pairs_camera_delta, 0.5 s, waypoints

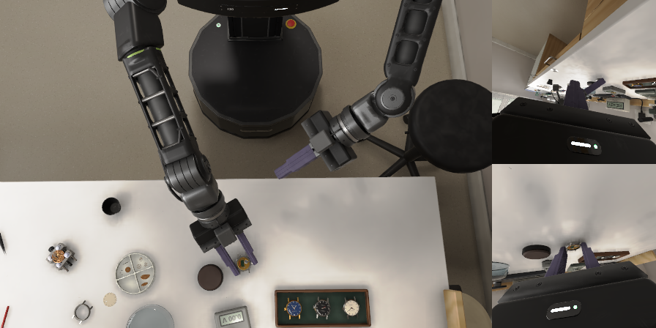R -6 215 837, 38 77 51, 86 -49 11, 34. L 77 16 804, -71 52 48, 48 85 -21, 0. Camera 881, -1 -23 -97

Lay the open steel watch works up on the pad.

R: position x=-23 y=-3 z=-51 rotation rx=+0.2 ry=+1.8 rz=+7.4 grip=-6 | L: grip=+1
